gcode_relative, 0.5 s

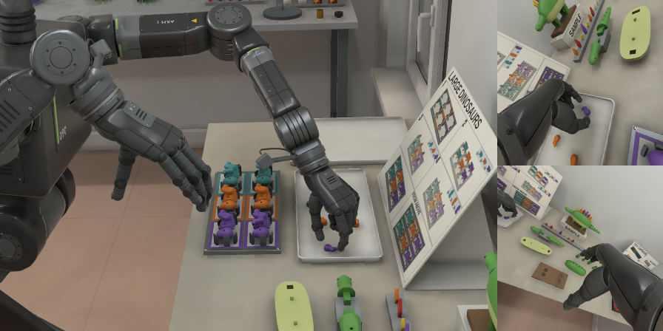R 357 -398 333, 0 0 -100, 100 0 0, 96, tips 15 -12 123, 21 106 124, 4 106 125, -13 107 122, -28 104 102. L 575 -27 29, 0 0 -100, -75 66 0, 21, tips 15 -22 125, 15 -73 125, 6 -43 74, -10 -40 66, -22 -39 59. Base. Camera 599 -1266 827, -12 88 -46, 99 12 -4

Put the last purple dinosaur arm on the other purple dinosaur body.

T2 G91 G1 X0.2 Y0.2 Z-7.9 A0.0 B-0.1 C0.4 S10.3
T2 M100 (thumb) 0.2 -7.3 0.1
T2 M100 (index) 0.4 6.3 0.1
